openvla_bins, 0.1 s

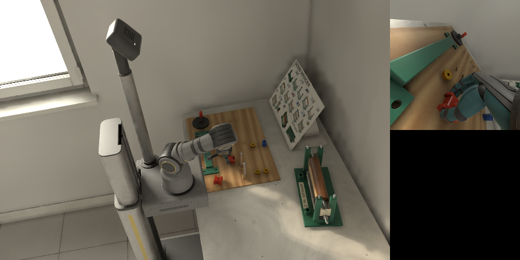R 166 140 2064, 29 70 65, 0 -68 74, 34, tips 12 10 105, 18 56 106, 4 58 105. Base. Camera 2283, -12 -73 -67

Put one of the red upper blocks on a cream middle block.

128 128 128 128 128 128 53 128 133 126 128 124 125 128 127 127 128 128 128
